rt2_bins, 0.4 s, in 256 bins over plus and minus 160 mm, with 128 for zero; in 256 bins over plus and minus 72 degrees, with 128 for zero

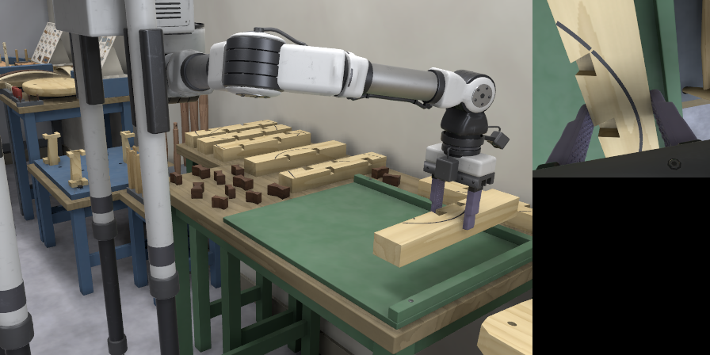R 528 -495 105, 1 1 -100, 0 -100 -1, 58. Base. Camera -272 -1023 485, 56 76 -33, 81 -59 0

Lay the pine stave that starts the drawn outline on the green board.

0 125 118 104 128 128 128 144 128 128 128
